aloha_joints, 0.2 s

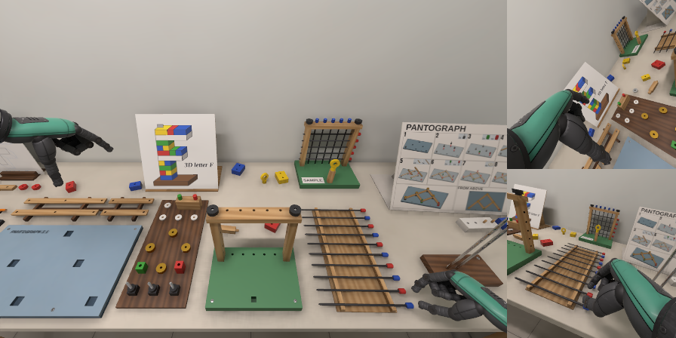R joints -39 21 39 117 89 -56 -31, 304 -372 836, 20 48 -85, 97 0 22, 6, tips 15 31 124, 16 61 125, 6 43 74, -9 40 66, -21 39 60. L joints 18 78 -2 104 96 -62 -19, 494 376 1060, 12 -7 -99, -84 52 -14, 72, tips 15 12 123, 15 -106 123, 6 -44 74, -10 -40 66, -21 -39 59. Torso joints 290. Base. Head 0 35. Camera 122 0 1355, 77 0 -64, 0 -100 0
[0.319, 1.370, -0.029, 1.813, 1.667, -1.076, -0.337, 0.75, 0.015, 0.012, 0.123, 0.015, -0.106, 0.123, 0.006, -0.044, 0.074, -0.010, -0.040, 0.066, -0.021, -0.039, 0.059, -0.674, 0.363, 0.682, 2.040, 1.551, -0.973, -0.542, 0.06, 0.015, 0.031, 0.124, 0.016, 0.061, 0.125, 0.006, 0.043, 0.074, -0.009, 0.040, 0.066, -0.021, 0.039, 0.060, 0.290, 0.000, 0.000, 0.000, 0.000, 0.618]

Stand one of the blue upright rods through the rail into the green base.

[0.234, 1.400, 0.044, 1.787, 1.650, -1.030, -0.283, 0.75, 0.015, 0.012, 0.123, 0.015, -0.106, 0.123, 0.006, -0.044, 0.074, -0.010, -0.040, 0.066, -0.021, -0.039, 0.059, -0.651, 0.346, 0.657, 1.959, 1.577, -0.970, -0.629, 0.09, 0.015, 0.030, 0.124, 0.015, 0.064, 0.125, 0.006, 0.044, 0.075, -0.010, 0.040, 0.066, -0.021, 0.039, 0.059, 0.290, 0.000, 0.000, 0.000, -0.001, 0.618]
